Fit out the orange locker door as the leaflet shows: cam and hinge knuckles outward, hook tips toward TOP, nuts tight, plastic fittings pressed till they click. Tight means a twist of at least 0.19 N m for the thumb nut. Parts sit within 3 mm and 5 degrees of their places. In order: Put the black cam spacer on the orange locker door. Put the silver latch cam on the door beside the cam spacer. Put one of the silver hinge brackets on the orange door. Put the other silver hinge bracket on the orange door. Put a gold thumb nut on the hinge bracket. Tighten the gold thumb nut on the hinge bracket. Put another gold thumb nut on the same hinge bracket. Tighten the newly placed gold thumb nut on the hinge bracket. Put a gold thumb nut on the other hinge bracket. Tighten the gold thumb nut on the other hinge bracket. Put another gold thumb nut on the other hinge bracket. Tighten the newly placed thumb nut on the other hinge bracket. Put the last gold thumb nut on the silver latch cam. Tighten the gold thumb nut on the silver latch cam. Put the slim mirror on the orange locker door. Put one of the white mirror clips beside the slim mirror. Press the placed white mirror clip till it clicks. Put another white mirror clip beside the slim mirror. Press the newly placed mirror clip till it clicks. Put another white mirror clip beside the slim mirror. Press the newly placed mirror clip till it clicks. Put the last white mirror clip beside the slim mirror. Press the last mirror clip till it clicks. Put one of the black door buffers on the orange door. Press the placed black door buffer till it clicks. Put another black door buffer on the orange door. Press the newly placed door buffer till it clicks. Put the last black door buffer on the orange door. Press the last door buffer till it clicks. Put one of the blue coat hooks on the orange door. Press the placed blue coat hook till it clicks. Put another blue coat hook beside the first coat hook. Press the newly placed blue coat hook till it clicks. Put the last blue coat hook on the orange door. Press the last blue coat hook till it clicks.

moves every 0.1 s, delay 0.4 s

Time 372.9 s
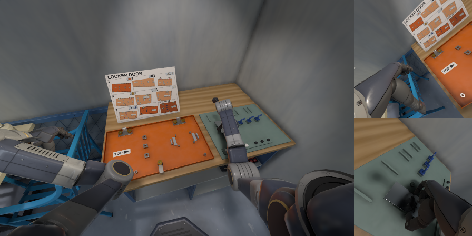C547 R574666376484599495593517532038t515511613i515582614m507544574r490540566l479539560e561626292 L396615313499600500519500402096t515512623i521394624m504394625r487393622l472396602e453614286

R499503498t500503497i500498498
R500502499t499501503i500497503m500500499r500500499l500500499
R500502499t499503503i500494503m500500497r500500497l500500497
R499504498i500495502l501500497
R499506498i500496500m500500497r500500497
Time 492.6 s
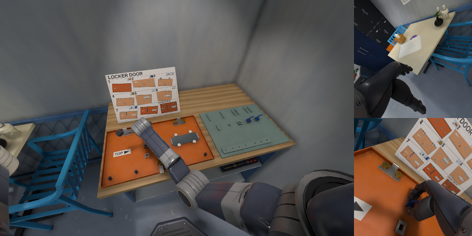C547 R455664363500600500473500596022t515528624i524565625m507565625r490543556l478542550e517623281 L351615218500600499597500475096t515512623i521394624m504394625r487393622l472396602e394575280

Rr500499503l501497504
Rt500499500r500498506l500499504
Rt500504500i499496500m500496500r500498508l501499506
Rt500508500i499490500m500495500
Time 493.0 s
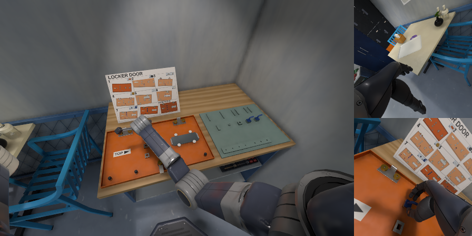C547 R455660363500600500474500597027t515526624i524568625m507568625r490543557l478541552e516622281 L351615218500600499597500475096t515512623i521394624m504394625r487393622l472396602e394575280

R501500499t500504500i500495500m500495500
Rt500504500i500495500m500495500
Rt500503500i500497500m500495500l500500501
Rt500504500
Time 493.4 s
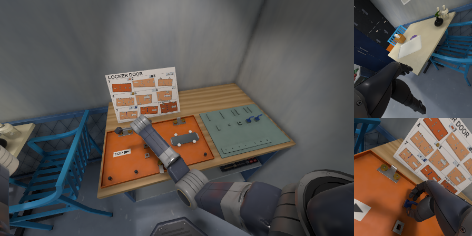C547 R455660363500600500474500597023t515528624i524566625m507566625r490540565l478539557e516622281 L351615218500600499597500475096t515512623i521394624m504394625r487393622l472396602e394575280

Rt500502499m499498499r500500499
Rt501509497i499495498m499495498r500500498l500500498
Rt500502499i500498499m500498499r500500499l501500500
Rt501508498i499496499m500496499r500500498l500500498
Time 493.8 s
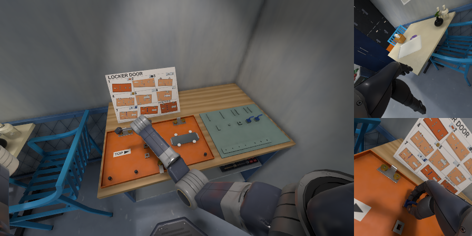C547 R455661363500600500474500597010t515534624i524558625m507559625r490540566l479539560e516622281 L351615218500600499597500475096t515512623i521394624m504394625r487393622l472396602e394575280

Rt502514495i499493497m500494497r500500497l500500497
R501500499t502517494i498491497m499493497l501500497
Rt502514495r500500497l501501498
R501501500t502510497i499493498m500499500r500500497l501501498
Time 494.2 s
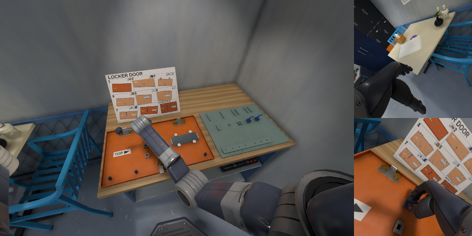C547 R455661363500600500474500597003t515538623i523556625m506556624r490540565l479539559e516622281 L351615218500600499597500475096t515512623i521394624m504394625r487393622l472396602e394575280

R502502500t502506498i499495498m501502501l500500498
R502505500t501503499i500497499m501503502r500500497l500500498
R502508499t501501500i500498500m500504502l500500498
R503512498t501501500i500499500r499501498
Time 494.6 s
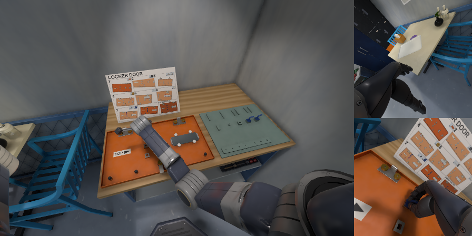C547 R455661363500600500474500597000t515541623i523556625m505550622r490540561l479540556e516622281 L351615218500600500597500475096t515512623i521394624m504394625r487393622l472396602e394575280

R504515497t501500500m500503501r499502500l500501500
R505519496i500502501r500501501l500500501
R505522495t501500500r500500502l500500502
R505522495r500500503l500499502
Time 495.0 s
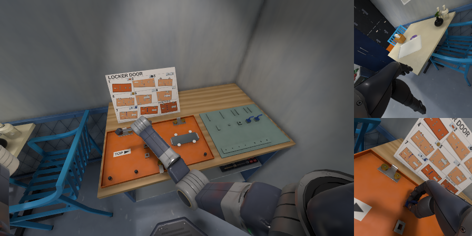C547 R455662363499600501474499597001t514538623i523554624m506554624r490540558l479540553e516623281 L351615218499600500597500475096t515512623i521394624m504394625r487393622l472396602e394575280

R506522496r500500503l500499502
hold
Rl501500501
R506519495i500502501
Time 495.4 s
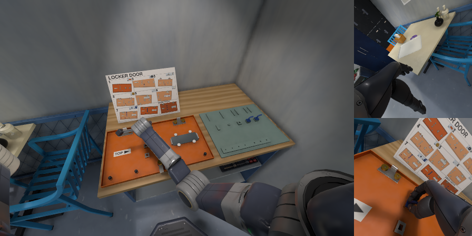C547 R455662364498600503474497597003t514537623i523554624m506555624r490541560l478540554e516623282 L350615219499600500597500475096t515512623i521394624m504394625r487393622l472396602e394576281

R504509497t500501500i500501500m500501500l500501500
R503496499t500499500l499500499
R502484500t500497500i500501500m500502500
R502472499t500495500i500502500m500503500
R503465498t500495500i500504500m500504500
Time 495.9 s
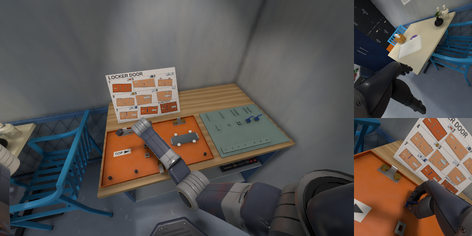C547 R455662364498600503474497597003t514536624i523553624m506555624r490541562l479540556e517624282 L350615219500600500597500475096t515512623i521394624m504394625r487393622l472396602e394576281

R506464499t500492501i500511501m500509501r500499501l501500502
R520474502t501494500i500510501m500509501r500500502l501499503
R533487504t501496500i501508501m500507501r500500502l501500503
R536494504r500500502
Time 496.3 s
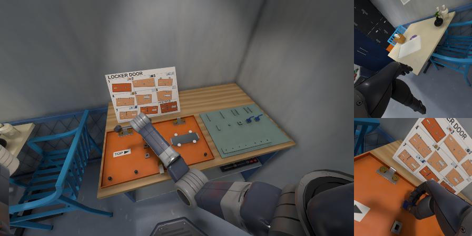C547 R456654363500600500474500597010t514533624i523556624m506558624r490541562l478540555e515621282 L351615218500600499597500475096t515512623i521394624m504394625r487393622l472396602e394575279

R532496504l500500502
R526497503r500499501
R520498501r500499501
R513499500
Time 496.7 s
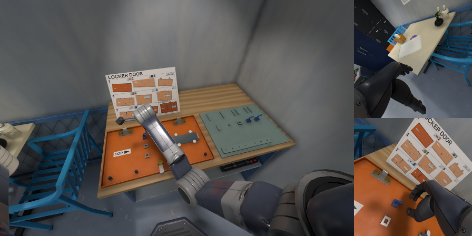C547 R465645364500600500474500597026t515526624i524567625m506567625r490541564l479539558e519624282 L351615218500600499597500475096t515512623i521394624m504394625r487393622l472396602e394575280

R508499501
R505499501
hold
hold
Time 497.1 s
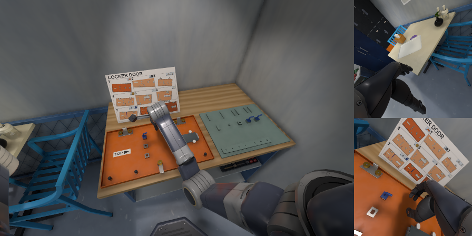C547 R475644365500600500474500597027t515526624i524568625m506568625r490540566l478539560e522626281 L351615218500600499597500475096t515512623i521394624m504394625r487393622l472396602e394575280

hold
B502496499
B508486497
R502500500 B516473494
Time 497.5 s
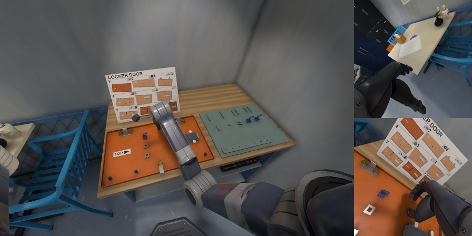C547 R477644366500600500474500597027t515526624i524568625m506568625r490540566l478539560e523626282 L351615218500600499597500475096t515512623i521394624m504394625r487393622l472396602e394575280

B521464492
B522463492
B518470493
B510483496
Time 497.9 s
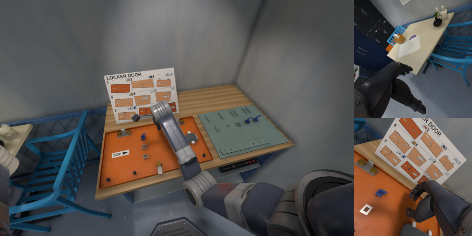C547 R478643367501600500474500597027t515526624i524568625m506568625r490540566l478539560e525626284 L352616219500600500597500475096t515512623i521394624m504394625r487393622l472396602e396575282

hold
hold
hold
hold
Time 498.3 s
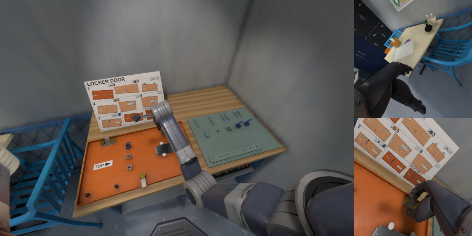C547 R476644365499600499474501597027t515526624i524568625m506568625r490540566l478539560e519626279 L350614217499600499597501475096t515512623i521394624m504394625r487393622l472396602e390575277

hold
hold
hold
hold
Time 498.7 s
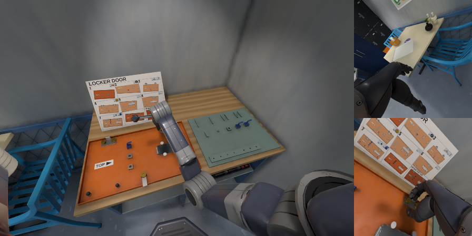C547 R477643366501600500474500597027t515526624i524568625m506568625r490540566l478539560e524626283 L351616218500600500597500475096t515512623i521394624m504394625r487393622l472396602e395575281

hold
R502499499t500499500i500501500m500502500
R507498501t500497500i500503500m500504500
R512496502i500503500
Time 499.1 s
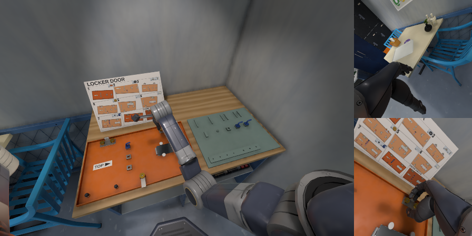C547 R476644366500600500474500597027t515526624i524568625m506568625r490540566l478539560e522626281 L350615218499600499597500475096t515512623i521394624m504394625r487393622l472396602e393575279

R521492502
R531489503
R543488505
R553488506
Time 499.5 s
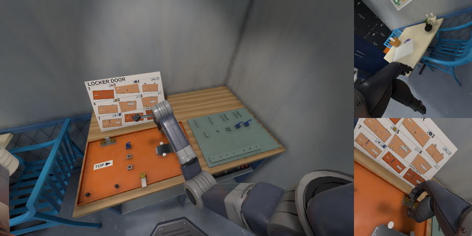C547 R478643366500600500474500597031t515524624i524570625m506571625r490540566l478539560e523626282 L351615218500600499597500475096t515512623i521394624m504394625r487393622l472396602e394575280

R562491508
R567495509
R569498509
R568499509500499500500
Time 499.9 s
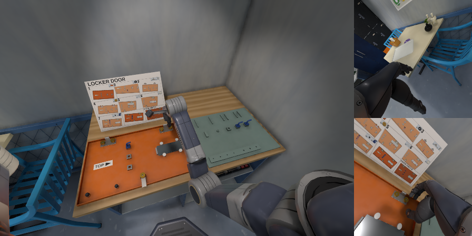C547 R494639368500600500474500597034t515523624i524571625m506572625r490540566l478539560e527627282 L351615218500600499597500475096t515512623i521394624m504394625r487393622l472396602e394575280

R568500508
R569499509
R569499509
R568500509
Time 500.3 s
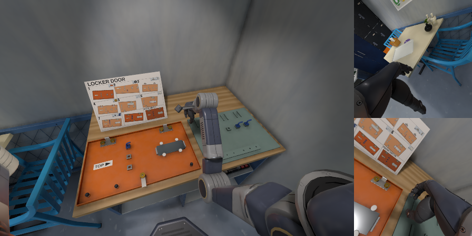C547 R523637372500600500474500597034t515523624i524571625m506572625r490540566l478539560e535629284 L350615218500600499597500475096t515512623i521394624m504394625r487393622l472396602e394575280

R567502509e519489519
R565504508
R559513507
R552522506
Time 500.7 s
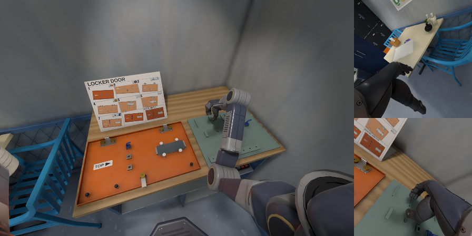C547 R553637377500600500473500596034t515523624i524571625m506572625r490540566l478539560e543627290 L350615218500600500597500475096t515512623i521394624m504394625r487393622l472396602e393575280

R542529505
R533532504
R526530503
R521526502
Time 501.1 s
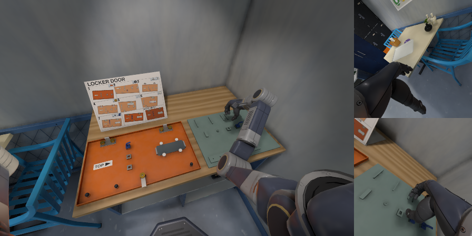C547 R580641380499600499473500596034t515523624i524571625m506572625r490540566l478539560e553623297 L350615218500600499597500475096t515512623i521394624m504394625r487393622l472396602e393575280

R514522501
R507519500
R502513499
R501508499
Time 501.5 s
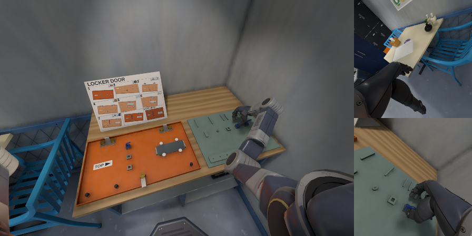C547 R594655382500600499473500596034t515523624i524571625m506572625r490540566l478539560e560621298 L350615218499600499597500475096t515512623i521394624m504394625r487393622l472396602e393575280

hold
hold
hold
hold
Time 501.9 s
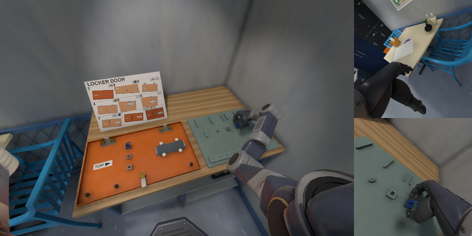C547 R597662383500600500473500596034t515523624i524571625m506572625r490540566l478539560e562621298 L350615218499600499597500475096t515512623i521394624m504394625r487393622l472396602e393575280

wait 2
R500500499t500505500i500495500m500495500
R499501499500501500500
Ri500494500m500495500
Rt500504500i500495500m500495500
hold
Rt501500500i499498500m500501500
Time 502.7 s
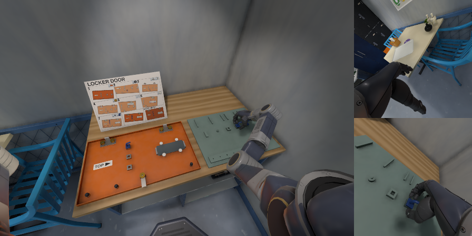C547 R597663383500600500474500596029t515525624i524568626m506569625r490540566l478539560e562622297 L350615218499600499597500475096t515512623i521394624m504394625r487393622l472396602e393575280

Rt501508498i499495498m500498498r500501499l501500499
Rt502516495i498492497m500494497r500500497l501500497
R501499499t502520494i499490497m500491497
R501494499r500500497l501500497
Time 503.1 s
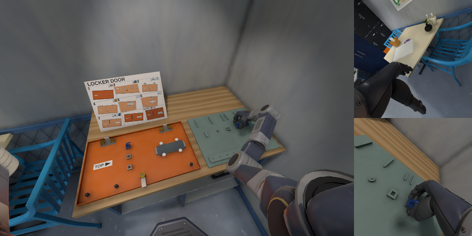C547 R597663383500600500474500597022t515527624i524564626m506564625r490540566l478539560e562622297 L350615218499600499597500475096t515512623i521394624m504394625r487393622l472396602e393575280

R499488498t502519494i499489497m499491497r500500497l501500497
R489482496r500500497
R477478492r500500497l500500498
R462477487r500500497l500500498
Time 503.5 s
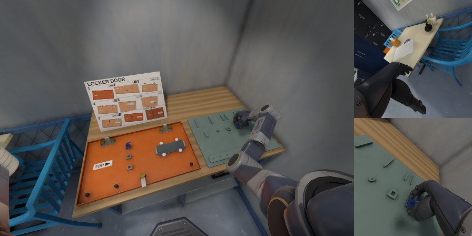C547 R597663383500600500474500597019t515530624i524563625m507564624r490540563l479539557e562621297 L350615218499600499597500475096t515512623i521394624m504394625r487393622l472396602e393575280

R449478483
R440485480
R435493478r499501499l500501499e473516471
R433498477500499501500
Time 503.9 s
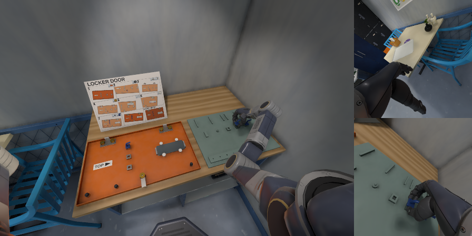C547 R592656381500600500474500597019t515529624i524563625m506564625r491540560l479539554e559623296 L350615218499600499597500475096t515512623i521394624m504394625r487393622l472396602e393575280

R433499478
R433500478r500501499l500501499
R432500478499499500500
R433500478
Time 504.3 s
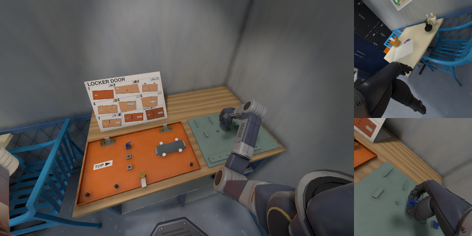C547 R566649373500600500474500597019t515529624i524563625m506564625r491540558l479539553e548631285 L350615218499600499597500475096t515512623i521394624m504394625r487393622l472396602e393575280

R433500478r500502499l500501499
R433500478
R433500478500499501500
R433500477
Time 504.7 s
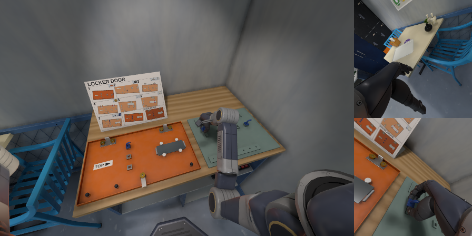C547 R532649362501600500473500596019t515529624i524563625m506564625r490541557l478541551e541636270 L350615218499600499597500475096t515512623i521394624m504394625r487393622l472396602e394575280

R433499478
R433499478
R434500478500499501500
R436500478
